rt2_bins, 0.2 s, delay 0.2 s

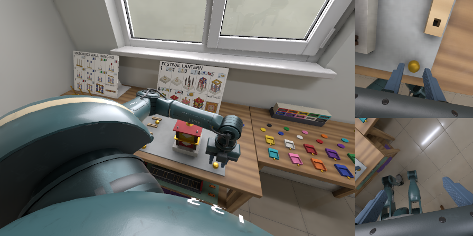R 361 -208 382, 0 0 -100, 0 -100 0, 110. L 384 152 42, 0 0 -100, 51 -86 1, 38. Base. Head 48 42. Camera 85 63 530, 49 56 -67, 75 -66 0

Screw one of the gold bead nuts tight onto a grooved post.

0 128 128 128 128 128 128 0 128 128 125 128 128 128 255 128 128 128 128 128
